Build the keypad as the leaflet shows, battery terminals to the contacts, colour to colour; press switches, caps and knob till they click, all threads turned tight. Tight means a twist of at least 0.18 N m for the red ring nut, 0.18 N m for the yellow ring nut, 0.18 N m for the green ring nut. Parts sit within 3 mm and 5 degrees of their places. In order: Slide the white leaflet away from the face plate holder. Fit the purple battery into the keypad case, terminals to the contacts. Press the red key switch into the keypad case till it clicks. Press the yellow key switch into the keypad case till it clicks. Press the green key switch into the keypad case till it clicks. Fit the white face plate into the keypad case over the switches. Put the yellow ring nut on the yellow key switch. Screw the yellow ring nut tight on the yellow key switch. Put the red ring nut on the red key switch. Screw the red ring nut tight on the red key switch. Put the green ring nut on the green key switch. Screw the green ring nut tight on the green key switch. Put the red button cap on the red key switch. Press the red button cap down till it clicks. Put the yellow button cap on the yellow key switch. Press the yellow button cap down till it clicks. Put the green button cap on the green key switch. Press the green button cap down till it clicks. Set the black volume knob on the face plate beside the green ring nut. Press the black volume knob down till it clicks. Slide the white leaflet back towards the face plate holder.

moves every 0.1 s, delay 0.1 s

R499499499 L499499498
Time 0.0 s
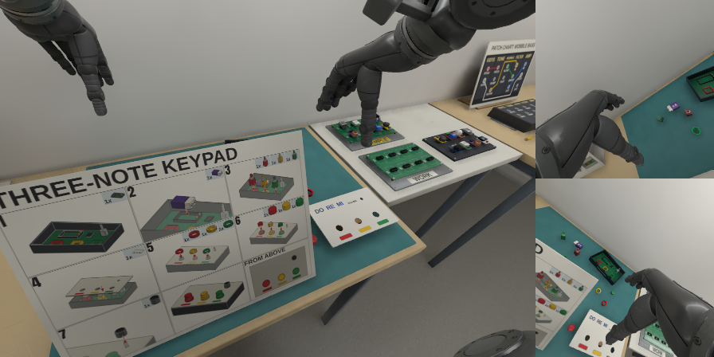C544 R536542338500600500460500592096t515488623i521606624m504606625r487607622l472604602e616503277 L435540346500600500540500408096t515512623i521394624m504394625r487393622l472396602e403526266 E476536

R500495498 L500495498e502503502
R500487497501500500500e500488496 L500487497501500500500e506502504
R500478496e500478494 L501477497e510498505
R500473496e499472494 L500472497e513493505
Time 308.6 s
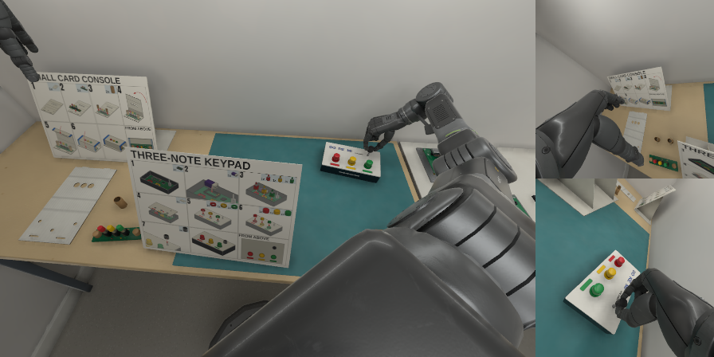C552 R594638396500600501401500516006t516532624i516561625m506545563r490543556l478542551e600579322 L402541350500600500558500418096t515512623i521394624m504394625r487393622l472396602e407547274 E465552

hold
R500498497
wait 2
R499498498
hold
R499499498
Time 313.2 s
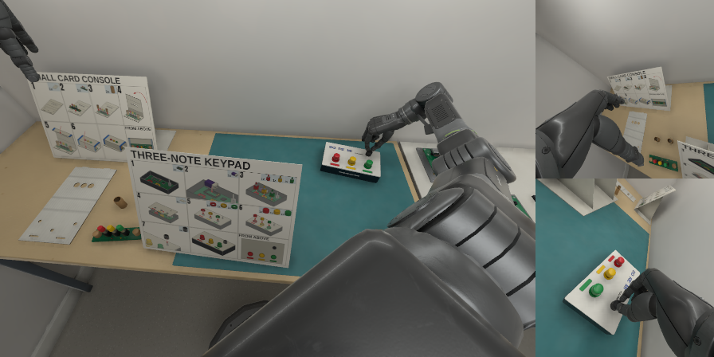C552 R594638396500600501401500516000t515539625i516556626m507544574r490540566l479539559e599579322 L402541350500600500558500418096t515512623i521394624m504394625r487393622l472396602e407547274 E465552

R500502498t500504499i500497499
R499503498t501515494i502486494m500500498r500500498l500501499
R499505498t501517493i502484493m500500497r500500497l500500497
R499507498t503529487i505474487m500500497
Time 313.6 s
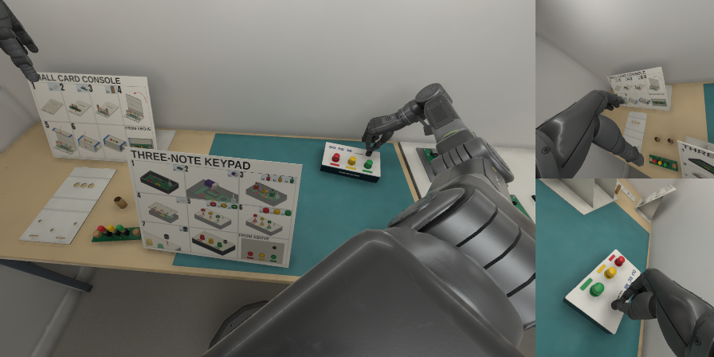C552 R594639396500600501401500516000t515542625i517552625m507544573r490540565l479539558e599579323 L402541350500600500558500418096t515512623i521394624m504394625r487393622l472396602e407547274 E465552

R498510498t505535481i507468481m500500497r500500497l501500498
R498512498499500500500m500500497r500500497l501501498
R498514498m500500497l501501498
R498516499t504533483i506472484m500500497r500500497l500500498
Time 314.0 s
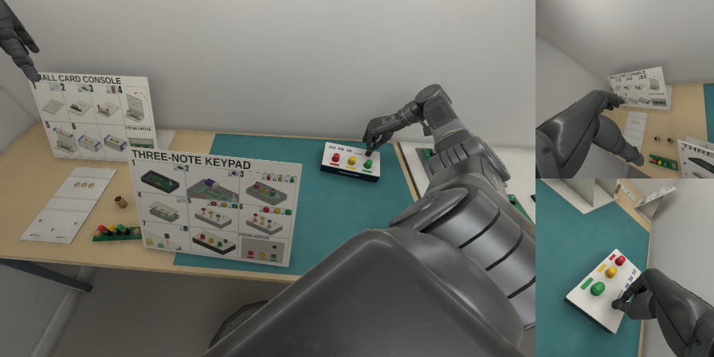C552 R595639397500600501401500517000t515542624i517551625m507544569r490540561l479540555e598580324 L402541351500600500558500418096t515512623i521394624m504394625r487393622l472396602e408547275 E465552

R498518499t504528487i505476488m500500497l500500498
R500500501500500500500t503523490i504481491m500500497r500501498
Rt502517493i503487494l500501499
R499501502t502513496i502490496m500500501r499501500l500501501
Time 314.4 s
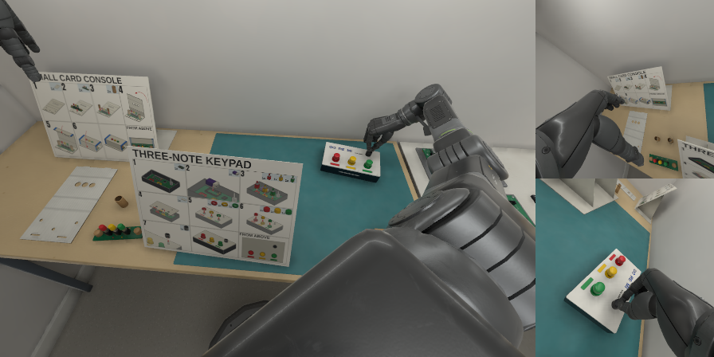C552 R595639397501600501401500517000t514543624i517551625m507544566r491541559l479540553e598579325 L402541351500600500558500418096t515512623i521394624m504394625r487393622l472396602e408546275 E465552

Rr499501501
Rt501512496i499491496m500500502r500500502l500500502
Rt501509497i499495498m500500502r500500502
R499500498i500495498m500500502
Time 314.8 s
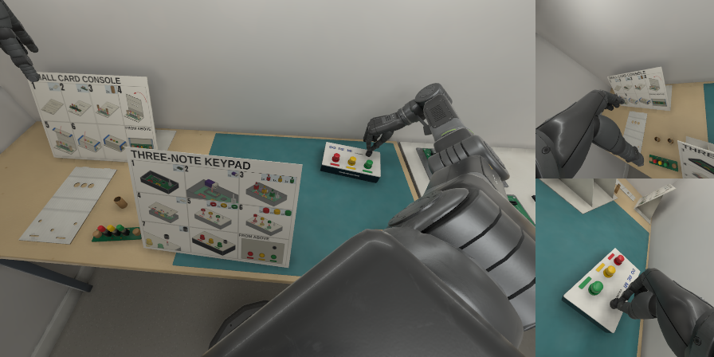C552 R595639397500600501401500517000t514542625i518551625m507544567r490541560l478541554e598579324 L402541350500600500558500418096t515512623i521394624m504394625r487393622l472396602e407547274 E465552

R499494498t501503499i499500500m500500502r500500502l500500501
R499485498t501488500i499514501m500500504r500499503l500500502
R499468498t500474500i498524500m500500505r500499505
R500454498t500474500i499524500r500499503l500500502
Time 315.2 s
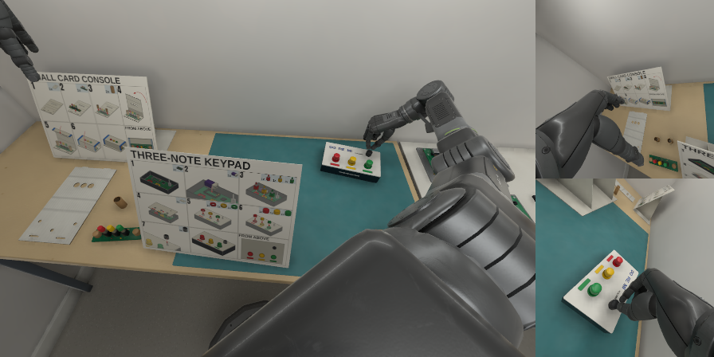C552 R594636396500600501401500517000t515537625i516559626m507544571r490540563l478540556e599579323 L402541350500600500558500418096t515512623i521394624m504394625r487393622l472396602e407547274 E465552

R499454497r500500502l500500502
R499465497
R499480498
R500491498l501499501
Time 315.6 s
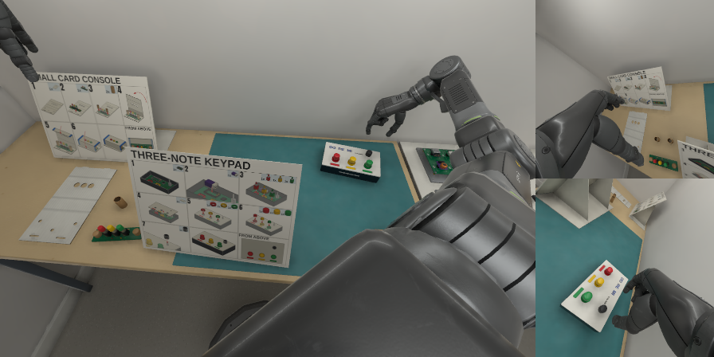C552 R594619397500600501401500517032t515515625i515579626m507544574r490540566l478540558e604573321 L402541350500600500558500418096t515512623i521394624m504394625r487393622l472396602e407547274 E465552

hold
hold
R499499498
B498505492
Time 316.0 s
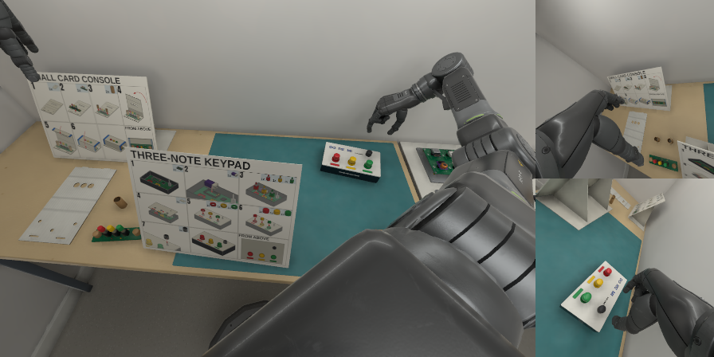C552 R594618396500600501401500517032t515514625i515579626m507544574r490540566l479540559e604572321 L402541350500600500558500418096t515512623i521394624m504394625r487393622l472396602e407547274 E465552

B495514475
L499499496 B491525457
B489532446
B488534444
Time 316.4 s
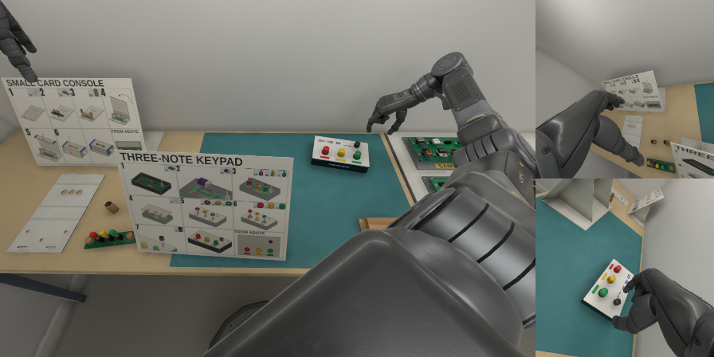C552 R594619396500600500401500516032t515514625i515579626m507544574r490540566l479540559e604572318 L402541349499600500558500418096t515512623i521394624m504394625r487393622l472396602e406547271 E465552

B489530450
B492523462
B497511481
hold
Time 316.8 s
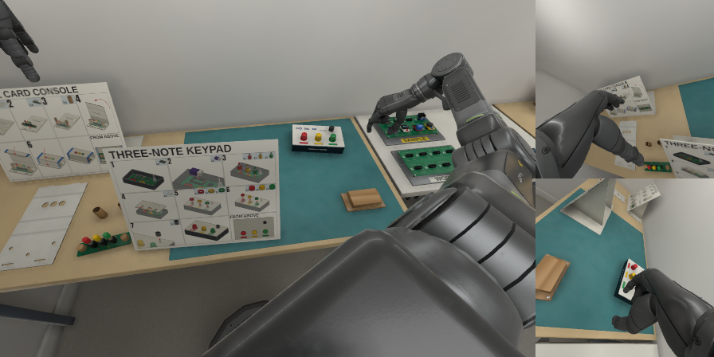C552 R595617397500600502401500517032t515514625i515579626m507544574r490540566l479540559e605572323 L402541351500600500558500418096t515512623i521394624m504394625r487393622l472396602e408547276 E465552

hold
hold
hold
hold
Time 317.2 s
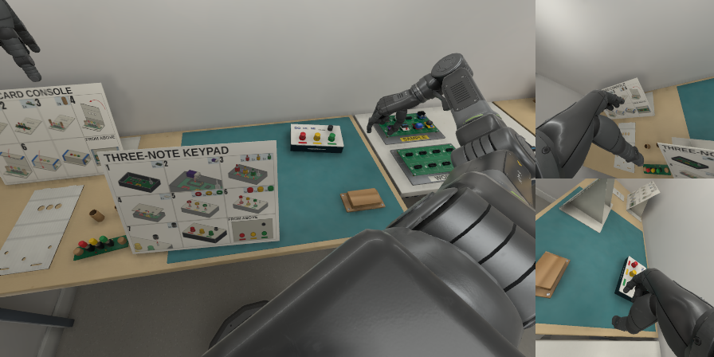C552 R594619396500600501401500517032t515514625i515579626m507544574r490540566l479540559e603572320 L402541350499600500558500418096t515512623i521394624m504394625r487393622l472396602e407546273 E465552

hold
hold
hold
hold
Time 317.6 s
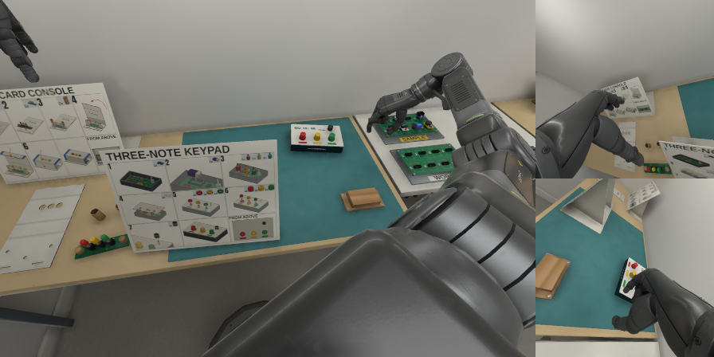C552 R594618397500600501401500517032t515514625i515579626m507544574r490540566l479540559e604572321 L402541350500600500558500418096t515512623i521394624m504394625r487393622l472396602e407547274 E465552

hold
Ri500501500
Rt500496500i500506501m499500507r500500502
Rt500487501i502515501m498506526r499500519l501497508
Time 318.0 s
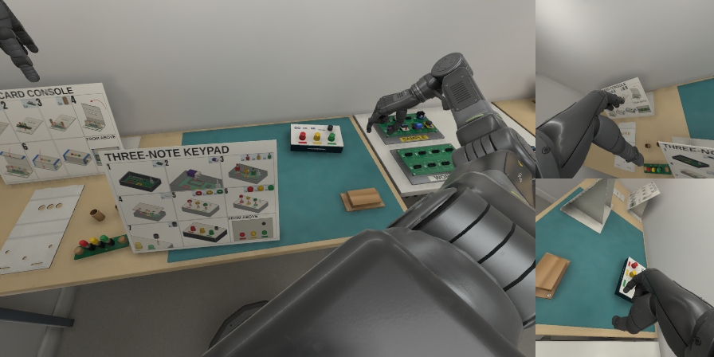C552 R594619396500600501401500517033t515514625i515580626m507544574r490540566l479540559e604572321 L402541350500600500558500418096t515512623i521394624m504394625r487393622l472396602e407547274 E465552

Rt500479500i504518500m498531545r498514543l500503531
Rt500479498i505517498m497554541r497550552l496530547
Rt501486497i504512497m497550524r496561535l492558536
Ri502507498m501533505r500546511l492555513
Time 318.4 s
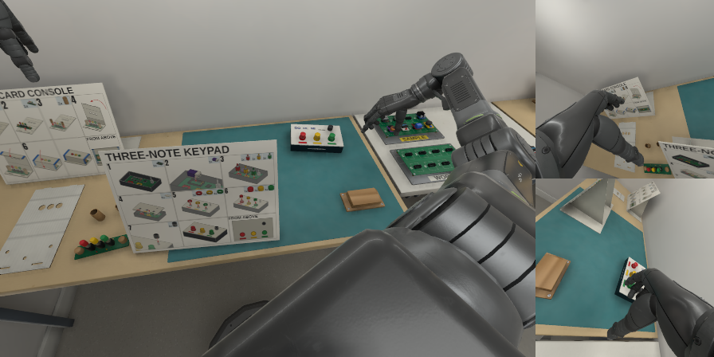C552 R594619397500600501401500517076t515494625i519599626m503571620r488555611l479543592e604572321 L402541350500600500558500418096t515512623i521394624m504394625r487393622l472396602e407547274 E465552

Rm501515500r501524499l497536495
Rt500499500r501511498l500515494
Rl501508496
hold
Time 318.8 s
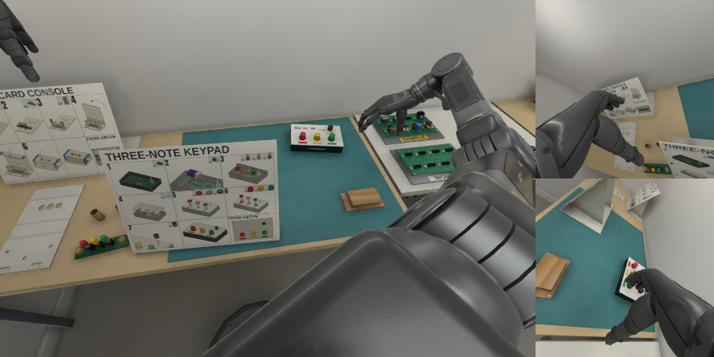C552 R594619397500600501401500517096t515487623i521606624m504606626r488606622l472603603e604572321 L402541350500600500558500418096t515512623i521394624m504394625r487393622l472396602e407547274 E465552

R498498497499501500500t500504501i500491501m500496499r500496500l500497502
R494498494497504501500t500509502i500486502m500491500r500490500l500492504
R489497490495507502500t500514501i500485501m500488500r500488500l500491504
R484497486492510504500t500513500i500488500m500487500r500488500l500493503
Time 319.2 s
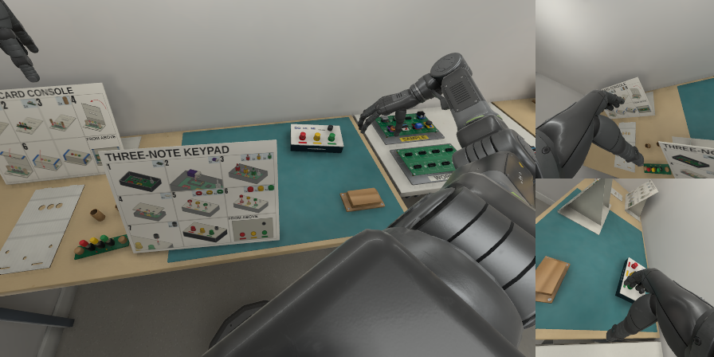C552 R593618395499600498402500520088t515494624i521594626m504600625r488600622l472598605e605572320 L402541350500600500558500418096t515512623i521394624m504394625r487393622l472396602e407547274 E465552

R481496483490512505500t500510500i500489500m500488500r500488500l500494503
R479496482489513505500t500511500i500489500m500488500r500488500l500490503
R479496482489514504500t500513500i500488500m500488500r500488500l501486502
R480497482489514504500t500511500i500488500m500488500r500488500l501487500
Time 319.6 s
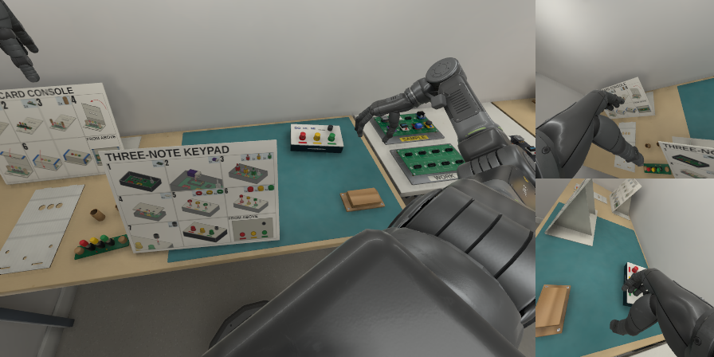C552 R584617389491598484407498537058t515509625i521580626m504584625r488584622l472587609e607577315 L402541350500600500558500418096t515512623i521394624m504394625r487393622l472396602e407547274 E465552

R480497482489514505500t500510500i500493500m500488500r500488500l500490499
R480497483489513505500t500509500i500494500m500490500r500489500l500490500
R480497483489513505500t500509500m500495500r500495500l500495500
R479497482489514505500t500503500m500497500r500497500l500496500
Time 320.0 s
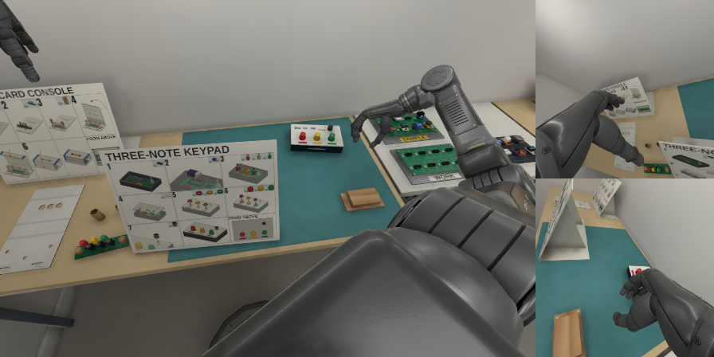C552 R576616381481594472417499555033t515522625i521569626m504570625r488570622l473572609e608582309 L402541350500600500558500418096t515512623i521394624m504394625r487393622l472396602e407547274 E465552

R480497482489514504500i500498500m500499500e503510484
R480497482489513504500t500507498i500495499m500497499e503508485
R480497482489513505500t500502500i501500500m500499500
R480497482489513505500i500501500
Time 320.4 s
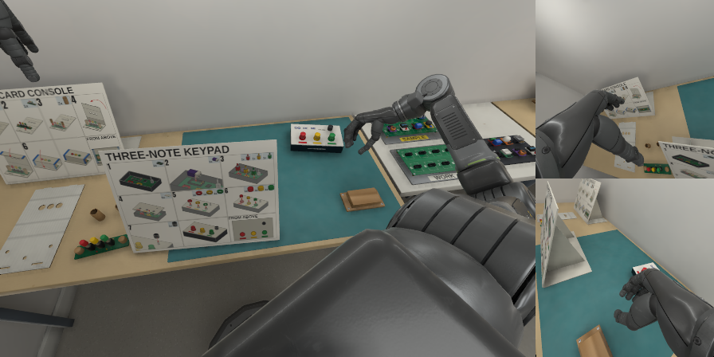C552 R567615374468587462429505570024t515527624i521565625m504567625r488568622l472570609e609587302 L402541350500600500558500418096t515512623i521394624m504394625r487393622l472396602e407547274 E465552

R480497483489514505500
R480497483489514505500i500501500
R480497482489513505500
R480497481489513504500
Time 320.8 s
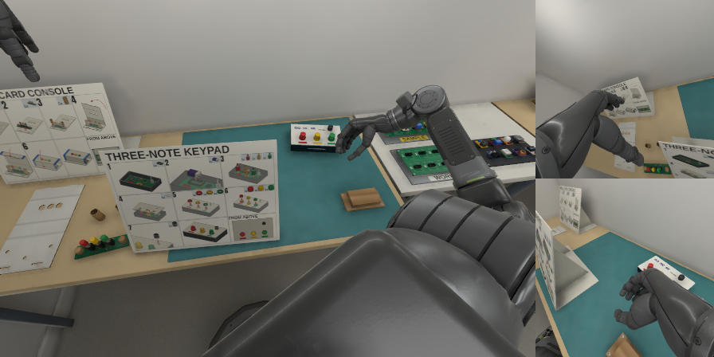C552 R558614367454578457444513582026t515526625i521567625m504567625r488568622l472570609e609592295 L402541350500600500558500418096t515512623i521394624m504394625r487393622l472396602e407547274 E465552

R480498481489514504500
R480498482489514505500
R479498482489513505500
R479497482489513505500
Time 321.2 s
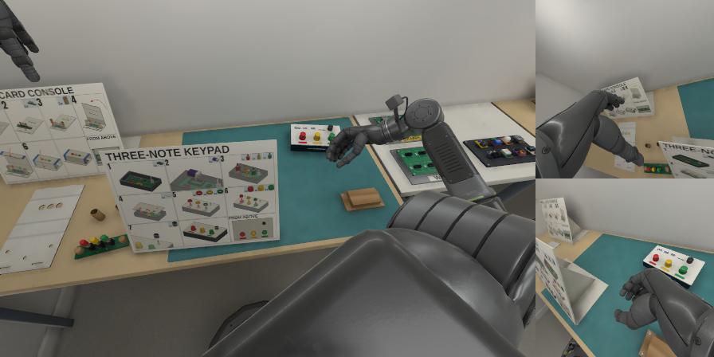C552 R549613359441567455460523589026t515526625i521567625m504567625r488568622l472570609e608596288 L402541351500600500558500418096t515512623i521394624m504394625r487393622l472396602e407547274 E465552

R480498481489513504500
R480498481489514504500
R479498481489514505500
R477499481489514505500
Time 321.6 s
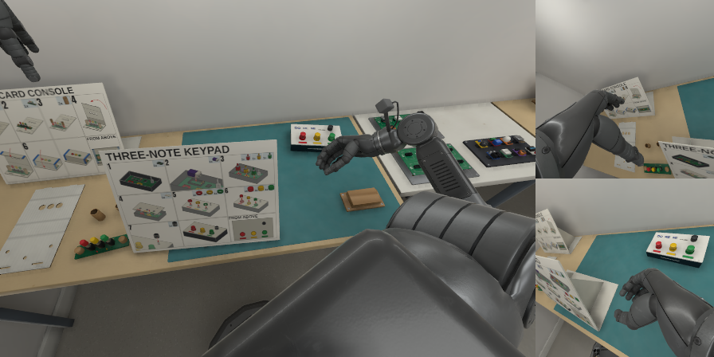C552 R541613353430557458474534590026t515526625i521567625m504567625r488568622l472570609e607600280 L402541351500600500558500418096t515512623i521394624m504394625r487393622l472396602e407547274 E465552

R475502481490513504500e496506482
R470507481490512504500
R465512484492510504500
R458514489495506502500
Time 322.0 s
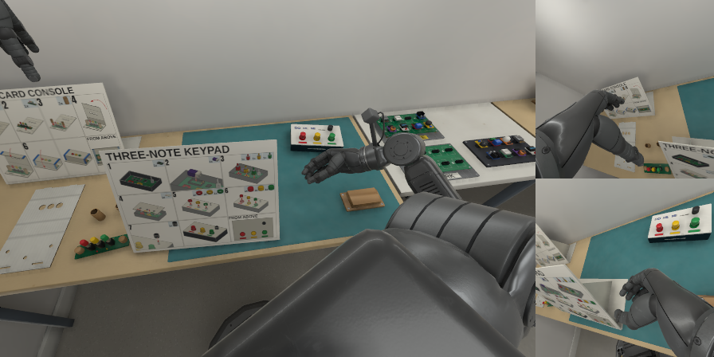C552 R528614345418545466490548587026t515526625i521567625m504567625r488568622l472570609e605603272 L402541351500600500558500418096t515512623i521394624m504394625r487393622l472396602e407547274 E465552

R456512493
R460507495500500500500
R468502497
R474499497
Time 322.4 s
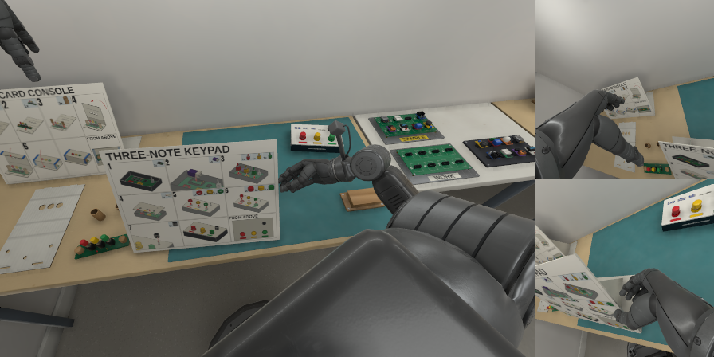C552 R512619342416543467492550586026t515526625i521567625m504567625r488568622l472570609e599608274 L402541351500600500558500418096t515512623i521394624m504394625r487393622l472396602e408547274 E465552

R479499497
R486499498
R491499498
R496499498
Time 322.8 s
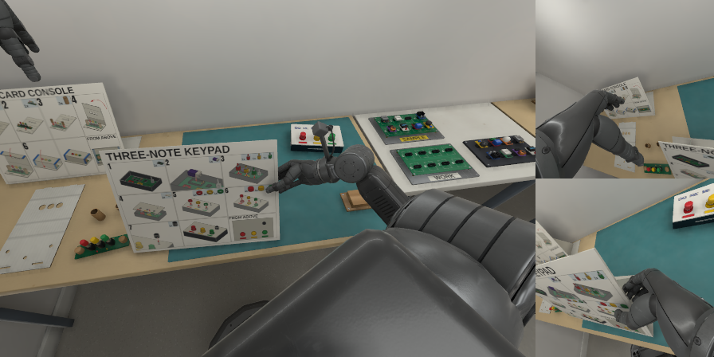C552 R504619341416543467492550586026t515526625i521567625m504567625r488568622l472570609e595611279 L402541351500600500558500418096t515512623i521394624m504394625r487393622l472396602e408546274 E465552

hold
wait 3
R499499500
R499500500
hold
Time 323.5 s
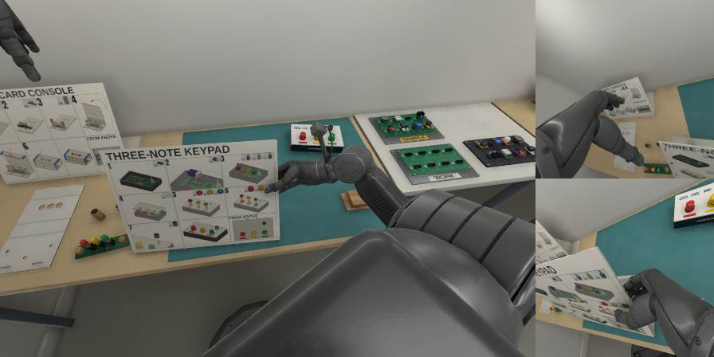C552 R503619341416543467492550586026t515526625i521567625m504567625r488568622l472570609e595612279 L402541351500600500558500418096t515512623i521394624m504394625r487393622l472396602e408546274 E465552

hold
hold
Rt500505500i500496500m500496500r500496500l500496500
Rt500506500i500495500m500495500r500495500l500495500
Rt500506500i500495500m500495500r500495500l500495500
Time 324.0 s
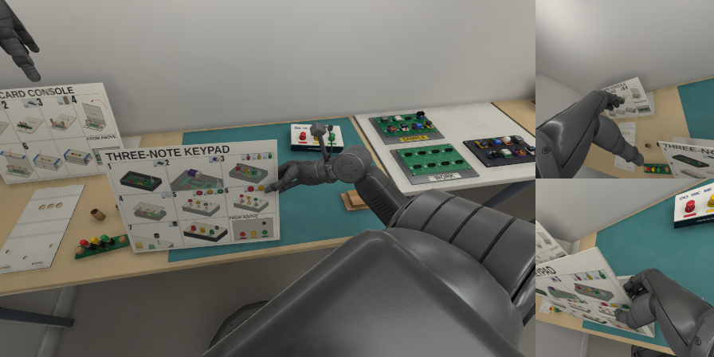C552 R503619341416543467492550586022t515528625i521565625m504565625r488566622l472568609e595612279 L402541351500600500558500418096t515512623i521394624m504394625r487393622l472396602e408546274 E465552

Rt500505500i500495500m500495500r500495500l500495500
Rt500505500i500495500m500495500r500495500l500495500
Rt500505500i500495500m500495500r500495500l500495500
Rt500500499i500495500m500494500r500495500l500495500
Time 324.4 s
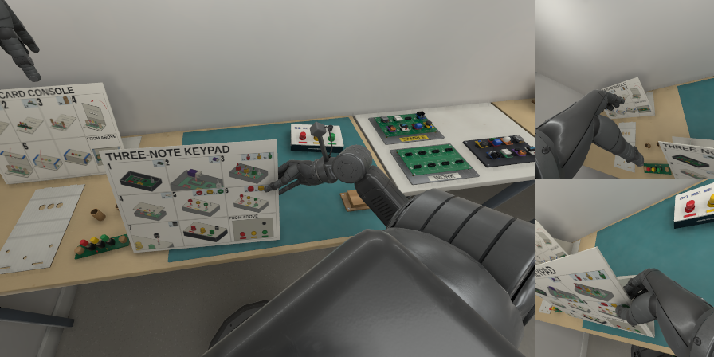C552 R503619341416543467492550586010t515534625i521559626m504559626r488560622l472562609e595612279 L402541351500600500558500418096t515512623i521394624m504394625r487393622l472396602e408546274 E465552

Rt500500499i500495500m500494500r500495500l500495500
Ri500494500m500494500r500495500l500495500
Rt500502499i500499499m500500499r500494500l501493500
Rt500508498i500498498m500500499r500495500
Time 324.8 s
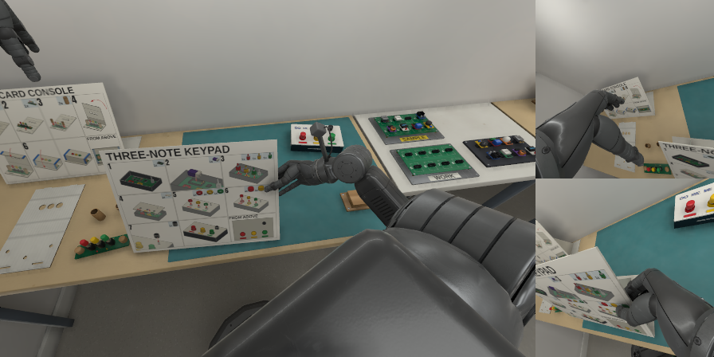C552 R503619341416543467492550586005t515533624i521554626m504552626r488554622l472556609e595612279 L402541351500600500558500418096t515512623i521394624m504394625r487393622l472396602e408546274 E465552

Rt501515495i499496497m500499498
Rt502520493i499492497m501496498
Rr501496498
hold
hold
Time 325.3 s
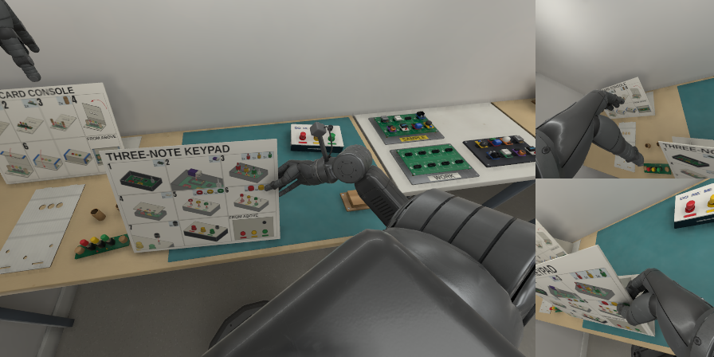C552 R503619341416543467492550586000t516538623i521551624m505552624r488551622l473551609e595612279 L402541351500600500558500418096t515512623i521394624m504394625r487393622l472396602e408547274 E465552

R507499501
R516499502500499500500
R526499503
R532499504500499500500t501517494i500492497m500496499
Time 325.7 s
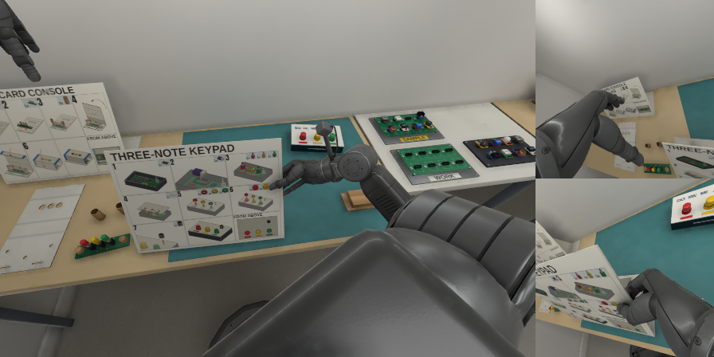C552 R508619342416543466491550586000t516538623i521551624m505552624r488551622l473551609e597611278 L402541351500600500558500418096t515512623i521394624m504394625r487393622l472396602e408546274 E465552

R535499505500498500500
R535499505
R534499505
R533499504500499500500
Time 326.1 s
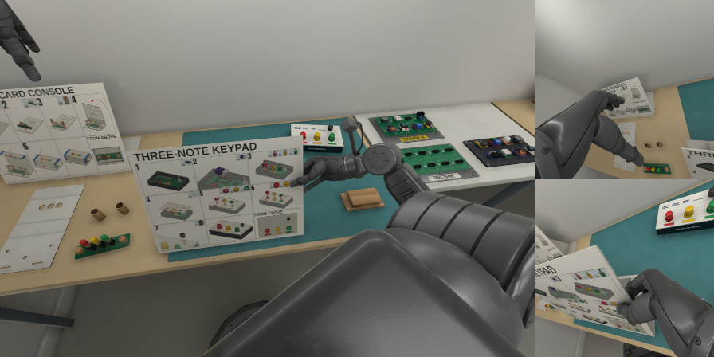C552 R522619345417543465489550586000t516538624i522551624m505551625r488551622l473551609e602606274 L402541351500600500558500418096t515512623i521394624m504394625r487393622l472396602e408546274 E465552

R528499503499498500500
R522499503
R516499502
R510499501
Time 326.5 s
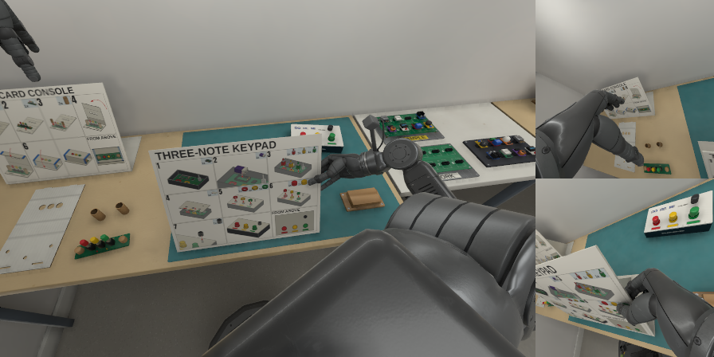C552 R533619346417543463488550586000t516538624i522551624m505551625r488551622l473551609e605603271 L402541351500600500558500418096t515512623i521394624m504394625r487393622l472396602e407547274 E465552

hold
R501499500
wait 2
R500499499t501513495i499494497m500497498r500497498
Rt500505498i500498499m500499499r500499500
R501499499t500499500i500501500m500501500r500501500l500501500
R503498500t500499500i500501500m500501500r500501500l500502500
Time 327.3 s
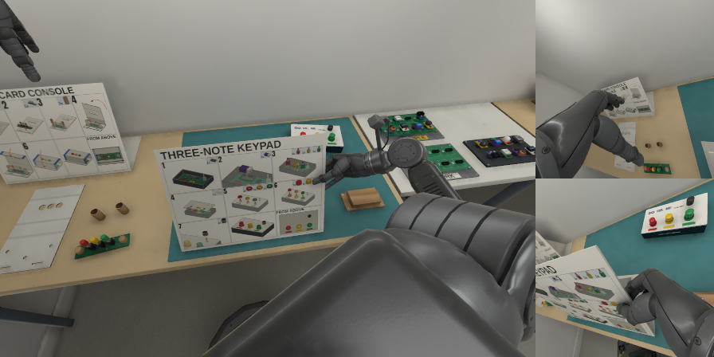C552 R535619347417543463488550586000t516537624i522551624m505552625r487551622l473551609e606602271 L402541351500600500558500418096t515512623i521394624m504394625r487393622l472396602e407547274 E465552

R511497501t500498500i500502500m500502500r500502500l500503500
R521495502t500498500i500502500m500503500r500503500l500503500
R532494504t500495500i500507500m500507500r501507500l500506500
R539493505t500490500i500514500m500513500r501511499l500516500
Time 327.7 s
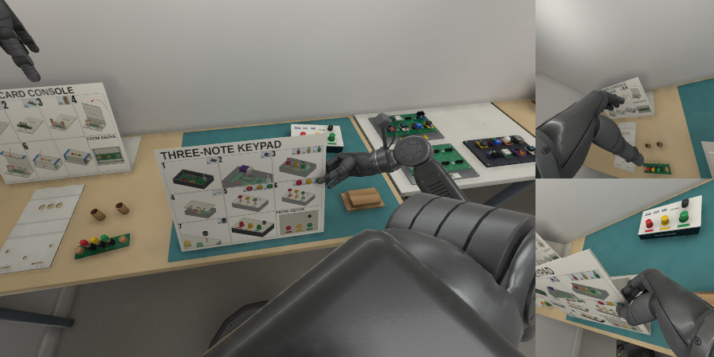C552 R540618347418543463488550586004t516535624i522554625m505554625r487554623l473554609e607601270 L402541351500600500558500418096t515512623i521394624m504394625r487393622l472396602e407547274 E465552

R537493504t500485500i500518500m500516500r500514499l500520500
R529494503t499482501i499519501m500517501r500515500l499516501
R520495502t499488500m500513500r500512500l500513500
R512496501r500511500l500509500
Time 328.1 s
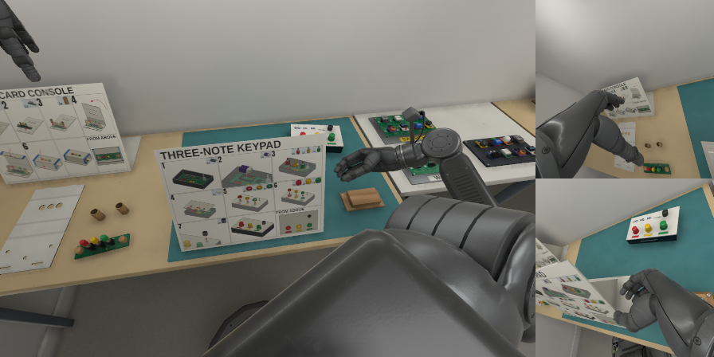C552 R555616349417543463488550586037t515520624i522573625m504571625r488569622l472573610e609598269 L402541351500600500558500418096t515512623i521394624m504394625r487393622l472396602e407547274 E465552

R505498501i500502500
Ri500501500
hold
R499499499
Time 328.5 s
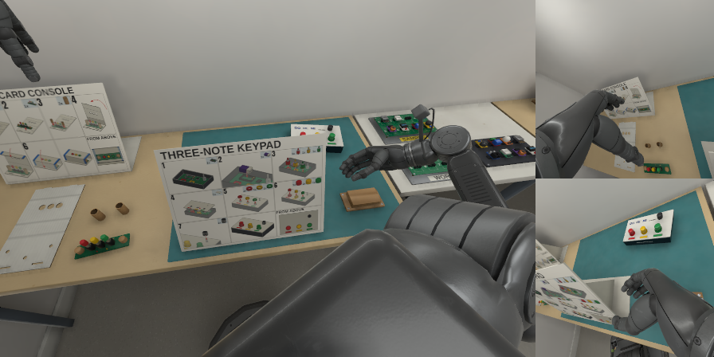C552 R559615350417543463488550586050t515514624i521579626m504579625r488580622l472582610e609597270 L402541351500600500558500418096t515512623i521394624m504394625r487393622l472396602e407547274 E465552

hold
hold
hold
hold
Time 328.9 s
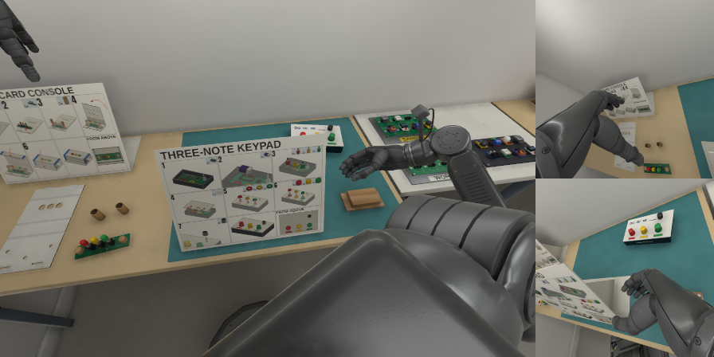C552 R559615350418543463488550586050t515514624i521579626m504579625r488580622l472582610e609597270 L402541351500600500558500418096t515512623i521394624m504394625r487393622l472396602e407547274 E465552

hold
hold
hold
hold
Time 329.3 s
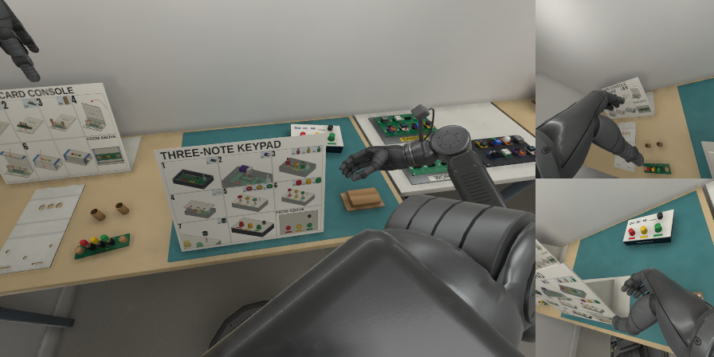C552 R559615350418543463488550586050t515514624i521579626m504579625r488580622l472582610e609597270 L402541351500600500558500418096t515512623i521394624m504394625r487393622l472396602e407547274 E465552

done
